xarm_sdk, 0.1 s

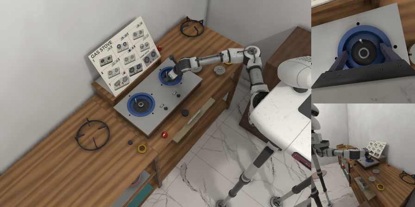R 854 7 891, 52 4 -85, 8 -100 1, 97. Base. Camera 89 754 2263, 42 -33 -85, -69 -72 -6
arm.set_servo_cartesian([854.1, 6.6, 891.5, 179.6, -31.3, 4.8])
arm.set_gripper_position(750)
base.move(0.0, 0.0, 0.0)

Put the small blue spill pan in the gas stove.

arm.set_servo_cartesian([854.1, 6.6, 887.5, 179.6, -31.4, 4.8])
arm.set_gripper_position(808)
